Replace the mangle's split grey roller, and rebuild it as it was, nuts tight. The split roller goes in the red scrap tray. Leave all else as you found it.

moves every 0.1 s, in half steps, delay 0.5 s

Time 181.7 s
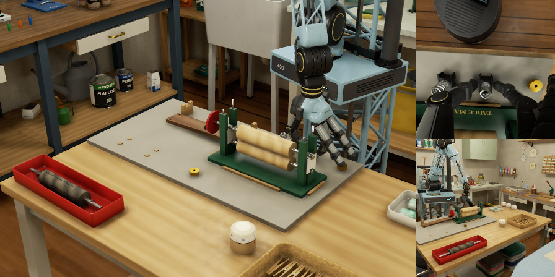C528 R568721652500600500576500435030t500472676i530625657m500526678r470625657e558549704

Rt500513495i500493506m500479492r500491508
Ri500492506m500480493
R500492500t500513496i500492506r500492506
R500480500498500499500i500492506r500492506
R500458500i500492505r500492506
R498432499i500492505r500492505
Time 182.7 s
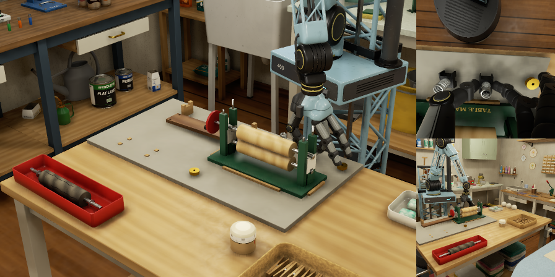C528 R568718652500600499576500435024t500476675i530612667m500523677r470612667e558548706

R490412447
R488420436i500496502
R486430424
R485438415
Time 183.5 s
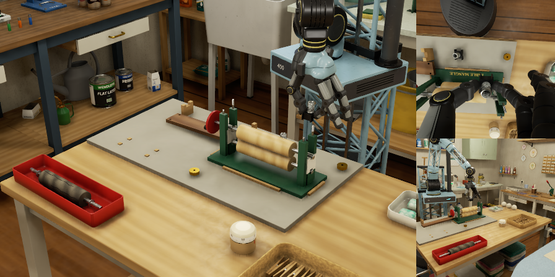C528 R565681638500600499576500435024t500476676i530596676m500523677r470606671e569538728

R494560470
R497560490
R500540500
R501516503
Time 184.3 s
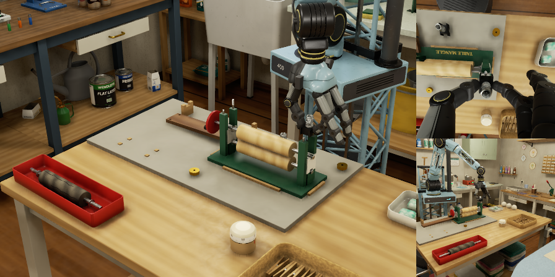C528 R561681614500600500576500435024t500476676i530595676m500523677r470607671e556547709

R499500502
R497504501
R496510500501502498500
R497514501
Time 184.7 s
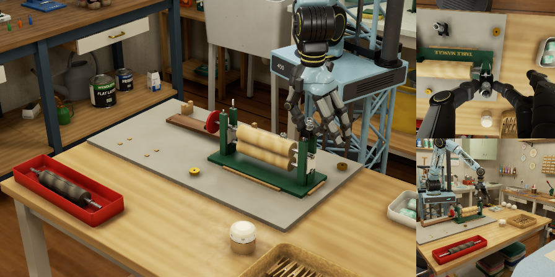C528 R561683614500600500576500435024t500476676i530595676m500523677r470607671e556547709

R499512502
hold
hold
hold
R501520498
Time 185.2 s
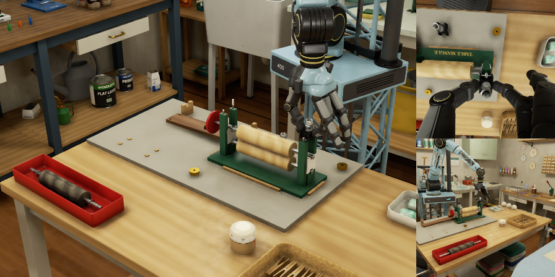C528 R560684614501600500575500434024t500476676i530595676m500523677r470607671e555548708

R501540498
R501548498
R502540501500498500500
R502530501
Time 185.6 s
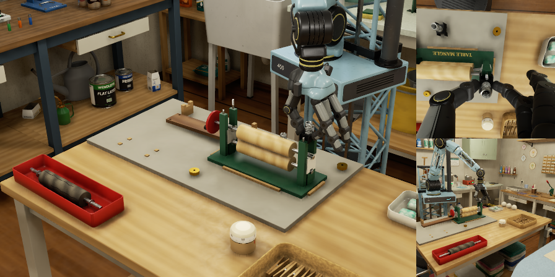C528 R560685614501600500575499434024t500476676i530595676m500523677r470607671e555548707

R500522500
R500510500
hold
hold
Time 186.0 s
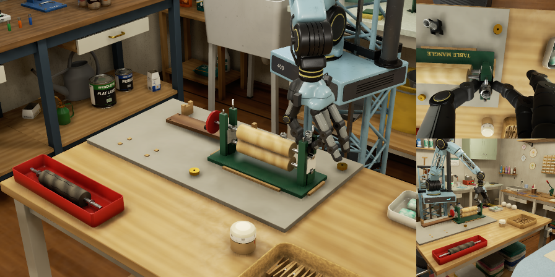C528 R561694614501600500576499434024t500476676i530595676m500523677r470607671e552551702

hold
Rt500506498m500490497r500501500
Rt500501500m500499500
Rt500499500m500501500
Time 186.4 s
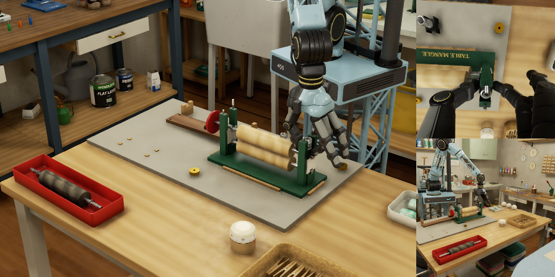C528 R561697614501600500576499435024t500476676i530595676m500523677r470607671e551552701

R500502500
R500502500t500499500m500501500r500499501
Rt500499500r500498502
Rt500496500m500503500r500499501
Rt500496500
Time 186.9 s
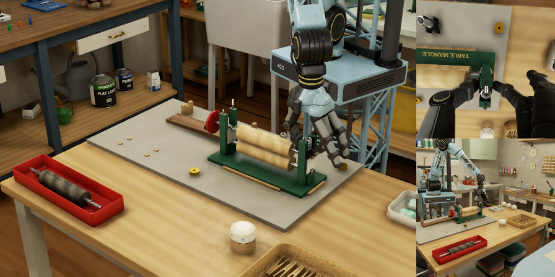C528 R561697614501600500576499435026t500475676i530595676m500524678r470607671e551552701

Rt500495500
Rt500496500m500500499
R500488500e495498507
R500466500
R497440501i500512493m500501501r500508495
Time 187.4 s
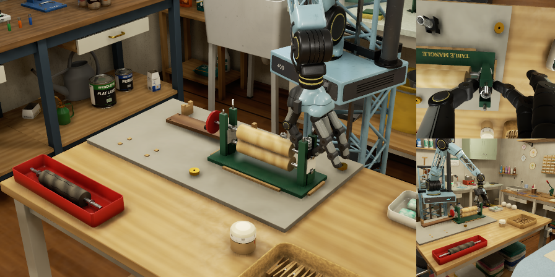C528 R561697614501600500576499435029t500474676i530595676m500526678r470606672e551552701

R499420502i500519490r500512491
R498414512i500520488r500509494
R494414532i500516489r500512490
R489440556i500506495
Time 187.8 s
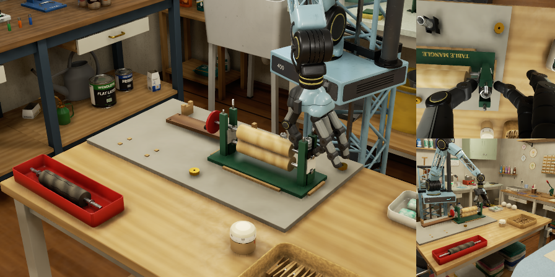C528 R561695614501600500576500435034t500469676i530595676m500527677r470606671e551552702

R485490578i500507495r500508493
R484534588
R484554588i500505496
R484562586i500506494r500501499
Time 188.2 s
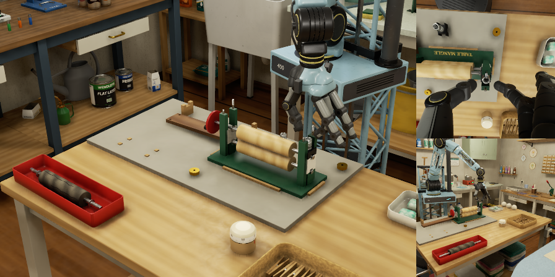C528 R560681615501600500576499435036t500469676i530613667m500528678r470614666e555547710

R483564583r500501499
R484564582i500503497
R485562584499500502500i500505496
R486562582
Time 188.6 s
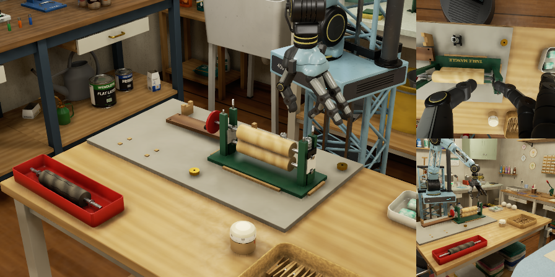C528 R558677629501600500576499435036t500469676i530618663m500528678r470623658e562541724

R484560582
R486556565
R493548542
R499534519
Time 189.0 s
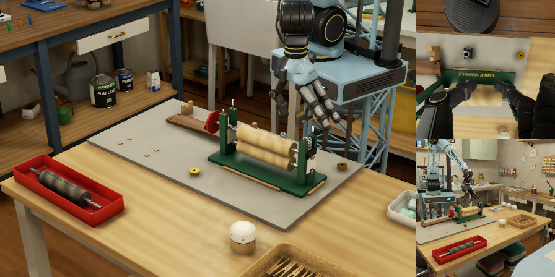C528 R554691648501600500576499435036t500469676i530620661m500528678r470624657e563539728

R500516506
R499502502
hold
hold
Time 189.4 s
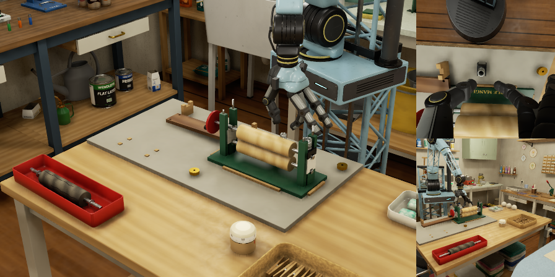C528 R551704664500600499576499435036t500469676i530625657m500528678r470624657e561539729

hold
R500522500
R499544502502500501500
R498552499
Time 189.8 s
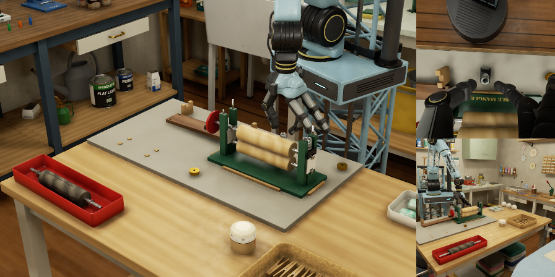C528 R551708667500600499576499435036t500469676i530625657m500528678r470624657e559541727

R500546500
R501534503
R500524500
R500512500
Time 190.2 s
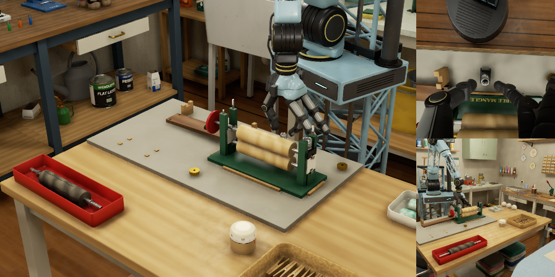C528 R551711667500600500576500435036t500469676i530625657m500528678r470625657e558541725

hold
hold
hold
hold
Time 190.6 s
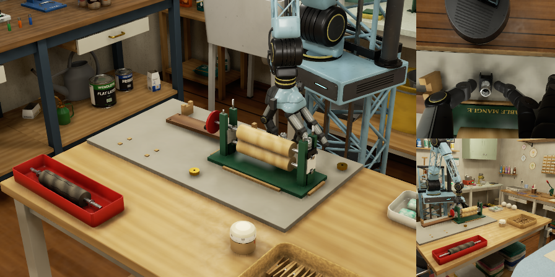C528 R551720667500600501576500435036t500469676i530625657m500528678r470625657e552546716

Rt500503500m500496500
Rt500504500m500495500
Rt500504500m500495500
Rt500504500m500495500
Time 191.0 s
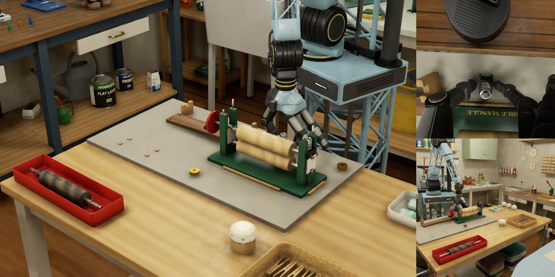C528 R551721667500600500576500435036t500469676i530625657m500528678r470625657e552547714

Rt500504500m500495500
Rt500501500i500499500m500498499
Rt500505499i500497502m500491497r500497503
Rt500510497i500493506m500484494r500493506
Rt500513495i500492506m500479492r500493506
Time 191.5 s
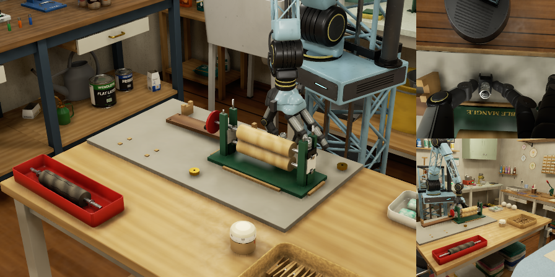C528 R551721667500600500576500435027t500473676i530625657m500523678r470625657e552547714

Ri500492506m500481492r500492506
R500492500t500514495i500492506m500479492r500492506
R500480500497500501500t500513496i500492505r500492506
R498458499i500492505r500492505
R494434500i500492505r500492505
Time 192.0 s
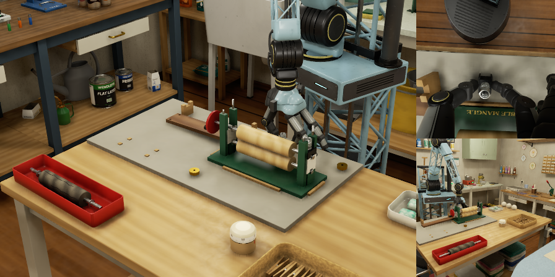C528 R551721667500600500576500435024t500474676i530621660m500522678r470621661e552547714

R484416498i500492505r500492505
R474408494i500493504r500492505
R460408491i500492504r500492504
R447412488i500493504r500495502
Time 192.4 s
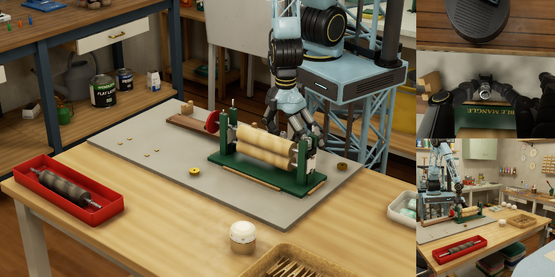C528 R551718667499600499576500435024t500474675i530611667m500521678r470612667e554544719

R435420486
R425428484i500496502r500496501
R420434485
R417438483
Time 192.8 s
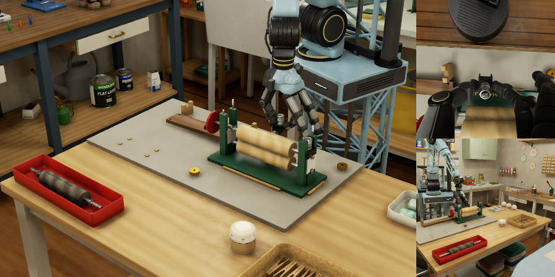C528 R548703666499600499576500435024t500474675i530603672m500521678r470603673e562539731

R417440481
R415444481503500499500
R427474485
R448526491
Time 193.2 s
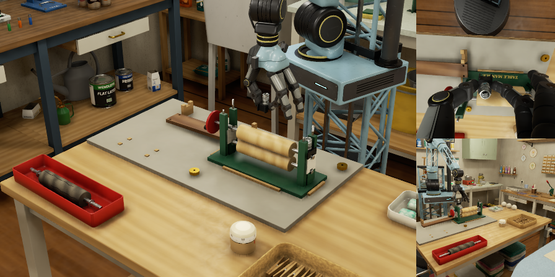C528 R535685663499600499576500435024t500474675i530596676m500521678r470597675e570536740

R472558496499500502500
R490558498
R500540500
hold
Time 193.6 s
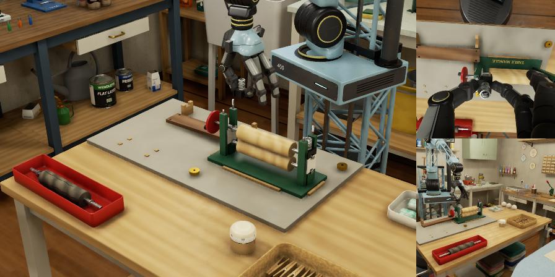C528 R517672659500600500576500435024t500474675i530594676m500521678r470594676e566537740

hold
hold
R500500500
R501504498
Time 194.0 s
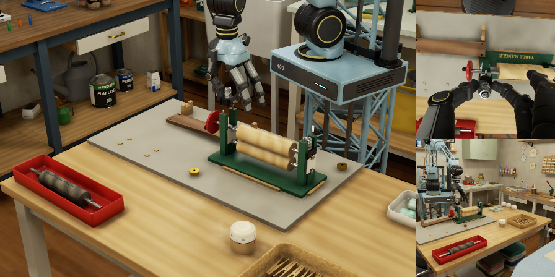C528 R509681658500600500576500435024t500474675i530594676m500521678r470594676e554540736

R501506498
R500510500503500499500
R500514500
R500512500
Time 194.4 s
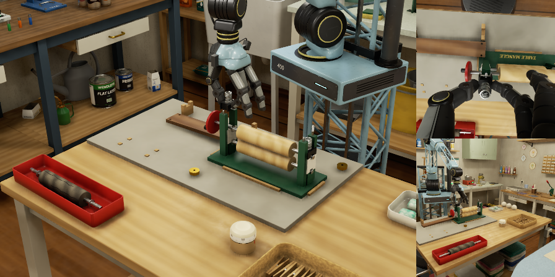C528 R510682658500600500576500435024t500474675i530594676m500521678r470594676e554540736

hold
hold
hold
R499520502498500499500
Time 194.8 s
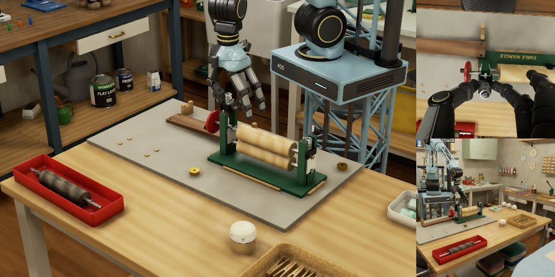C528 R510684658500600500576500435024t500474675i530594676m500521678r470594676e553541735

R499540502
R497546501
R499542502
R502532501
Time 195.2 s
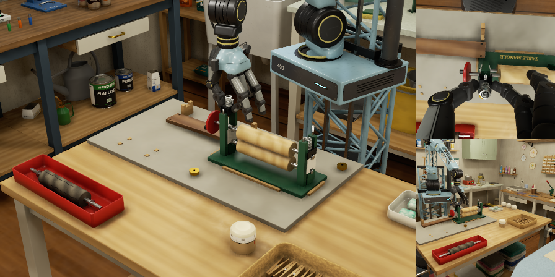C528 R510685658500600501576500435024t500474675i530594676m500521678r470594676e552541734

R500522500
R500510500
R499502502
hold
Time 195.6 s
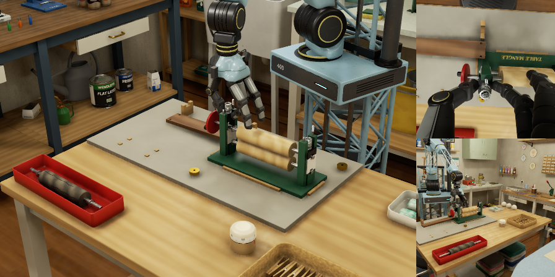C528 R509692658501600500576500435024t500475675i530594676m500522678r470594676e547543732

hold
Rt500510497m500484495
Rt500503499m500495498
Rt500499500m500501500
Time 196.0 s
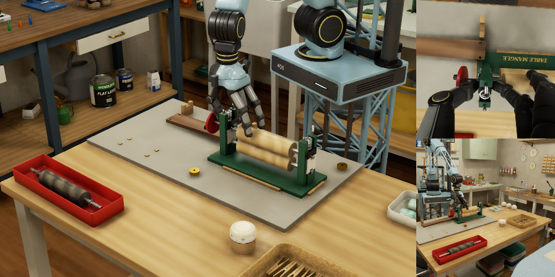C528 R510697658501600500576499435023t500474675i530594676m500521678r470594676e544545730

hold
Rt500499500
Rt500499500m500500499
Rt500497500i500502499m500503500r500502499
Rt500495500m500504500
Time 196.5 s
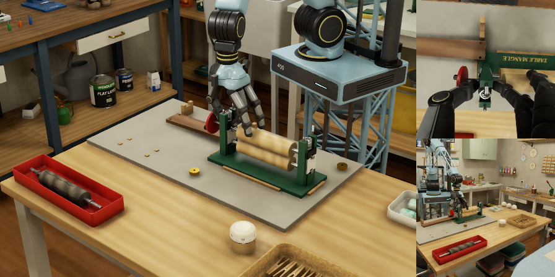C528 R509697658501600500576499435025t500474676i530594676m500522678r470594676e544545730

hold
Rt500495500m500501500
R500498500
R500486500
R500470500
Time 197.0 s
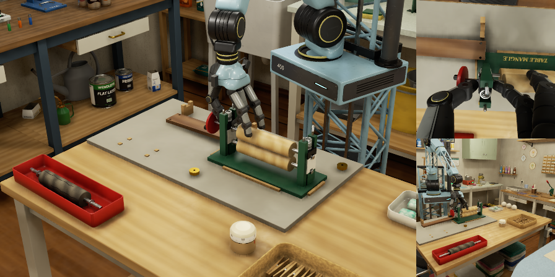C528 R509697658501600500576500435030t500472675i530595676m500525678r470595676e544545730

R500452500t500501500i500511494m500501500r500511495
R500444500t500502500i500519489r500519490
R502452501i500520488r500517490
R502466501500500500500i500517488m500501500r500516489
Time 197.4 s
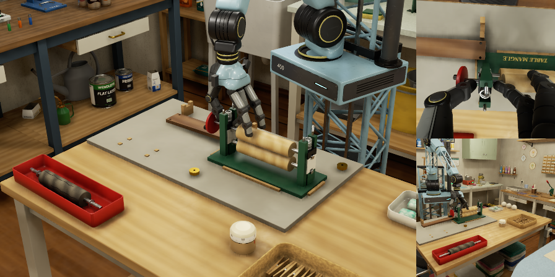C528 R510697658500600500576500435035t500468675i530596675m500527678r470596675e544545730

R498482499i500511492r500512491
Ri500508494r500509493
Rr500505496
hold
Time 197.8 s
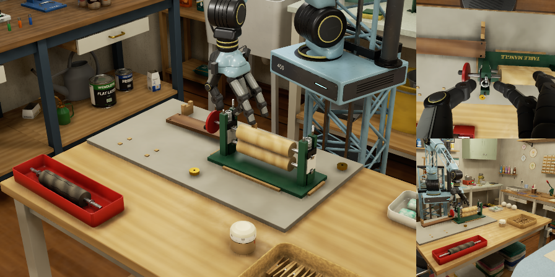C528 R510686658500600500576500435036t500468675i530609669m500528678r470609669e550542734

Rt500500501m500501500
Rt500491504i500495504m500509503r500497503
Rt500471507i500485511m500525505r500486510
Rt500452504i500477516m500546503r500479515
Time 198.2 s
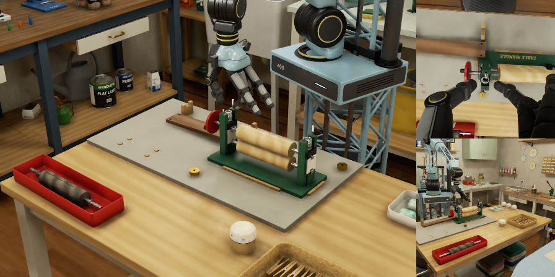C528 R509683658500600500576500435036t500469675i530624658m500528678r470623658e553540735

Rt500448498i500472516m500548499r500471517
Rt500462494i500479511m500534496
Rt500478494m500521495
Rt500490496
hold
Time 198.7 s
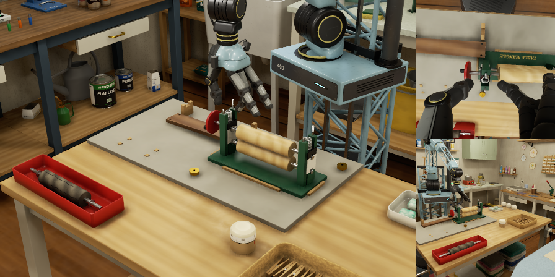C528 R509683658500600500576500435065t500455681i530615664m500543682r470616664e553540735

R499496502t500499499i500497500m500499499r500497500
R498480506500506500500t500504499i500494500m500495500r500494500
R496464511500514500500t500507500i500492500m500491500r500492500
R492462521500524500500t500510500i500490500m500490500r500490500
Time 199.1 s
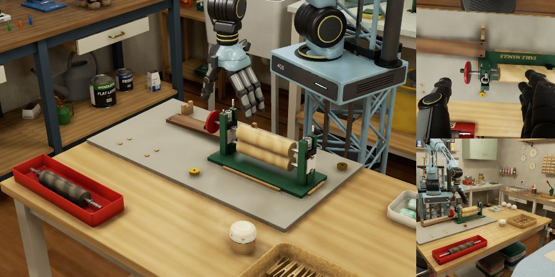C528 R509683658500600500576500435152t500411677i530592678m500587679r470592678e553540735

R487470529500532500500t500510500i500490500m500490500r500490500
R483480532500536500500t500509500i500489500m500490500r500489500
R485486533502538501500t500507500i500489500m500489500r500490500
R486490531502538501500t500506499i500489500m500489500r500490499
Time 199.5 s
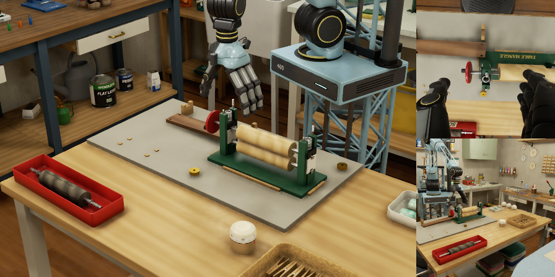C528 R509680659500600500574500433151t500411676i530586678m500586678r470586679e555540736

R484492530500536500500t500506499i500489500m500489500r500490500
R483492532500536500500t500507499i500489500m500489500r500489500
R485494533500538500500t500508500i500489500m500489500r500489500
R486498531500538500500t500509500i500488500m500489500r500489500
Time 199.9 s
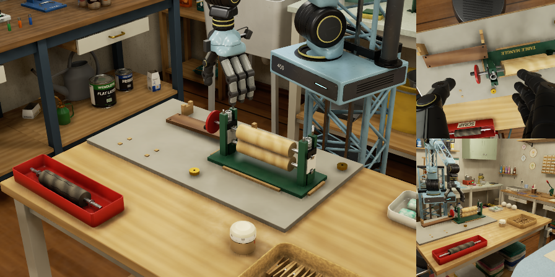C528 R506674666500600500553500415124t500423677i530572678m500571678r470572679e562537740

R485500533502536501500t500510500i500488500m500489500r500489500
R485502533502536501500t500510500i500495500m500495500r500490500
R484504530500538500500t500510500i500495500m500495500r500495500
R484508530500538500500t500510500i500496500m500496500r500496500
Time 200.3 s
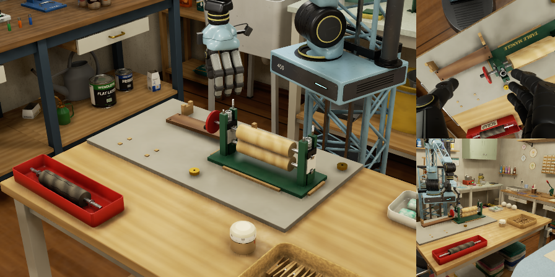C528 R503673672500600499527499404104t500431676i530559678m500558678r470559678e566536742

R486512531500536500500t500510500
R485516533500536500500t500502500r500497500
R485522533500536500500t500514499i500491499m500491499r500490499
R483530532500538500500t500502500i500499500m500500499r500499500
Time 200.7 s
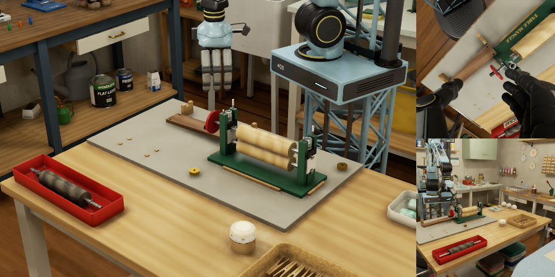C528 R500673678499600500503500400086t500440676i530549678m500549678r470549678e567536743

R486538531500538500500t500503500m500500499r500500499
R486552531500536500500i500504500m500504500r500504500
R486568531502536501500
R487582527502530501500
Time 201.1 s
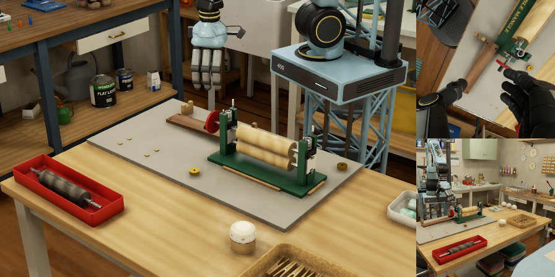C528 R496677686500600499472499404072t500449676i530544678m500544678r470544678e566536744

R491588522500524500500e428522486
R492590514499516502500
R495590509499510502500
R499576504499506502500
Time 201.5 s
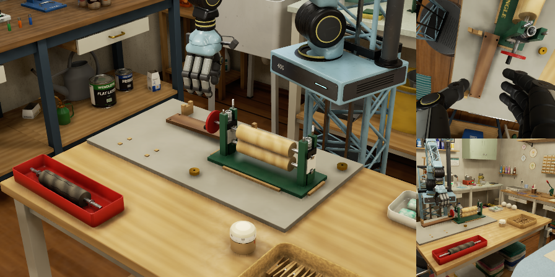C528 R494686692500600499449499414069t500452676i530545678m500544678r470544678e562537744

R501556503
R502528501
hold
R500498500
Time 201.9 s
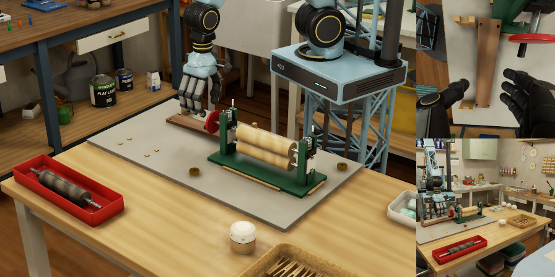C528 R491705696500600500436500423069t500452676i530545678m500545678r470545678e547542740

hold
R500502500
R500516500
R500530500
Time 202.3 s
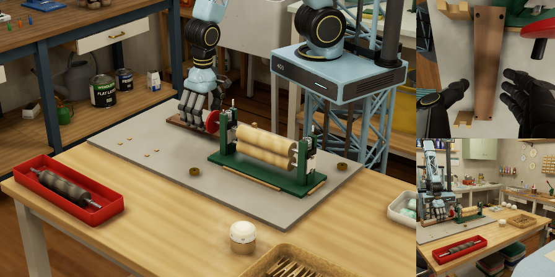C528 R491715696500600499434499425069t500452676i530545678m500545678r470545678e537547735

R500534500
R499530502
R501516503
R500506500
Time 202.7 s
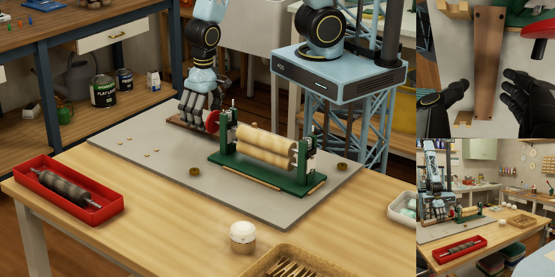C528 R491715696499600499434499424069t500452676i530545678m500545678r470545678e537547735

hold
hold
Rt500504499i500497500m500497500r500497500
Rt500507499i500493500m500493500r500493500
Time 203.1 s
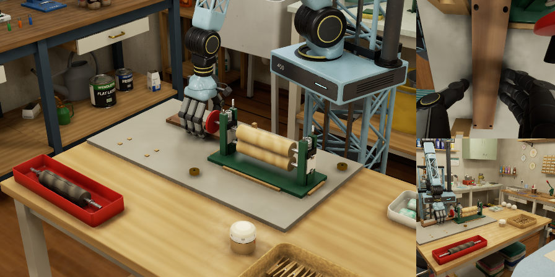C528 R491722697500600499434499424069t500452676i530545678m500545678r470545678e531550732

Rt500510500i500490500m500490500r500490500
Rt500503500i500499500m500499500r500499500
Rt500511498i500495499m500495499r500495499
Rt500519495i500491498m500491498r500491498
R501500498t500525494i500487498m500487498r500487498
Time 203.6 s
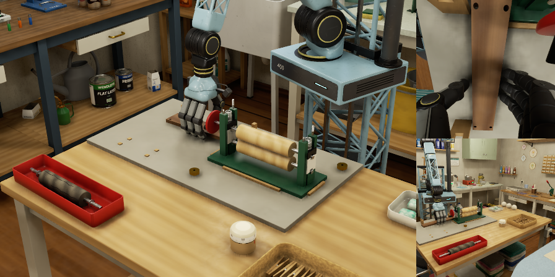C528 R491722696499600499434499424067t500454676i530544678m500544678r470544678e531550732

Rt500522494
R500492500t500524494i500486498m500486498r500486498
R500478500499502502500r500485497
R502454501
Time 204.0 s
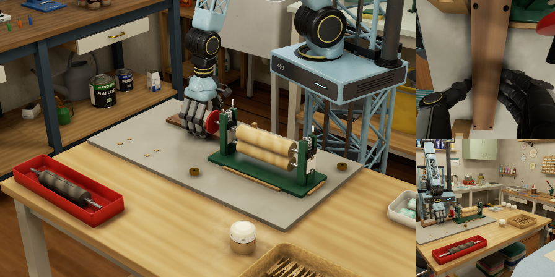C528 R491722696499600499434499424053t500461675i530538678m500538677r470538678e531550732

R503428499t500524493i500486497r500486497
R503408497
R505396493
R506392490
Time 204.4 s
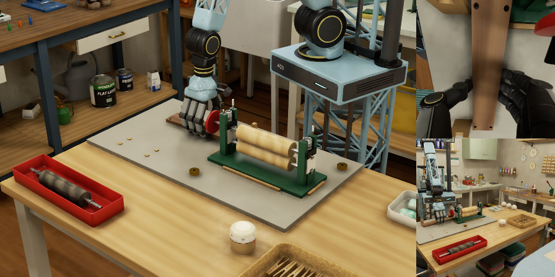C528 R491720696499600499434499425052t500462675i530538678m500537678r470537678e533549732

R510392485
R515396478
R521398472
R528404461
